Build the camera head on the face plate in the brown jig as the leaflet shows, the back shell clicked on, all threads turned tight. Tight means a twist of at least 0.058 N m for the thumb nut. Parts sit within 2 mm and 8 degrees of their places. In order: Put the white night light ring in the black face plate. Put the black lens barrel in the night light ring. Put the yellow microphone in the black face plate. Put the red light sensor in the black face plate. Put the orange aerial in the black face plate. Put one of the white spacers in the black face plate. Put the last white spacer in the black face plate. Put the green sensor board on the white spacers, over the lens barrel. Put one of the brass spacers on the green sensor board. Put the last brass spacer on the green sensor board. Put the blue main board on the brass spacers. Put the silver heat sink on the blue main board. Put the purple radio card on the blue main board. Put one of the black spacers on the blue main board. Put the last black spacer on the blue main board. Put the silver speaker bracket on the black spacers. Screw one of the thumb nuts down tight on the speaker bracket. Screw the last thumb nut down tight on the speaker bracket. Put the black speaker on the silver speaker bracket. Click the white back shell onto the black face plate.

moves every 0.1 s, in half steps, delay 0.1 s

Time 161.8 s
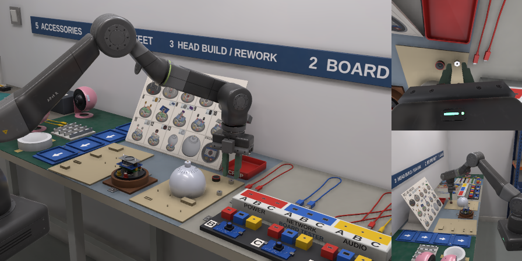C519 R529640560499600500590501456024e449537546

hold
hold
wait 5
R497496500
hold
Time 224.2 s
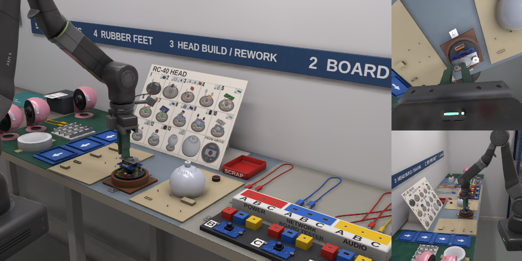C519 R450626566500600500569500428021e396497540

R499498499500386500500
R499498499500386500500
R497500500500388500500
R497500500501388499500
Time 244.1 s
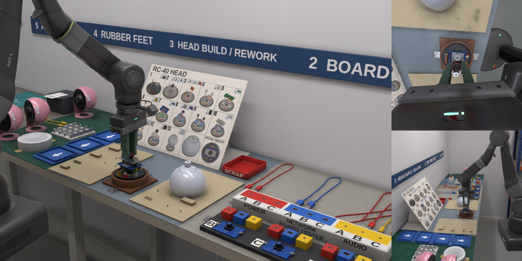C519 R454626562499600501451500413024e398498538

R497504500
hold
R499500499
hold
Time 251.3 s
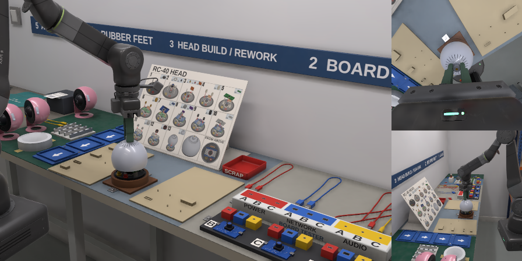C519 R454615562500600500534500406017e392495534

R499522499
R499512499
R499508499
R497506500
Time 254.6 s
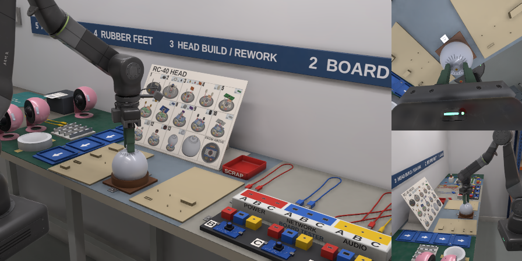C519 R454620562500600500534500406031e394496536

R499470499
R490446490
R482428479500500500529
R472434469
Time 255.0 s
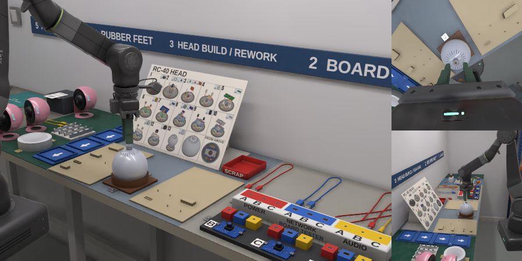C519 R453609560500600500534500406031e387493529

R469454463
R475472472
R483484483
hold
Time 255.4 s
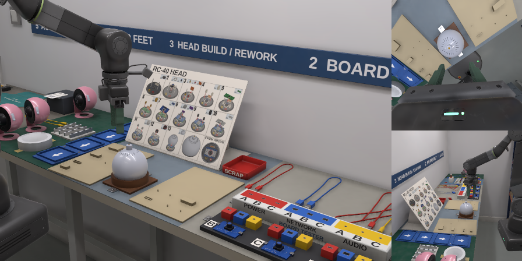C519 R447601554500600500534500406060e378490522

hold
R500500500
hold
hold
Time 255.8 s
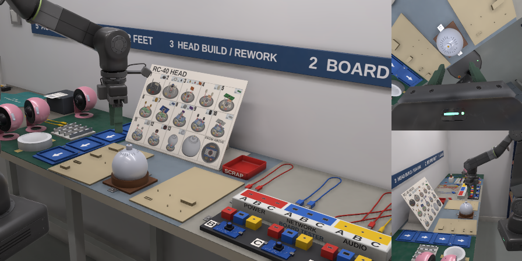C519 R447601554500600500534500406060e378490522

hold
hold
hold
hold
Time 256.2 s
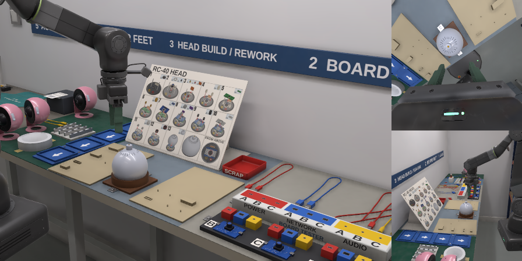C519 R447601554500600500534500406060e378490522

hold
hold
hold
hold
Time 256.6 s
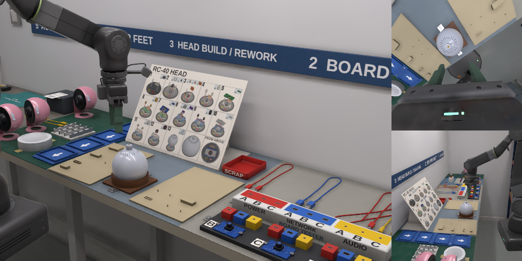C519 R447601554500600500534500406060e378490522

done
